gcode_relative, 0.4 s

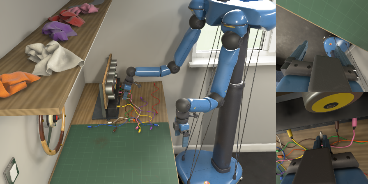R 612 -300 912, 26 -7 -96, -25 -97 0, 11. L 440 386 982, 0 0 -100, 0 -100 0, 94. Base. Camera 969 1509 1958, -22 -85 -48, -96 27 -3

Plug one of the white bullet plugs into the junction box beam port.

T1 G91 G1 X10.7 Y-3.3 Z-2.5 A0.0 B-0.2 C-0.7 S0.0
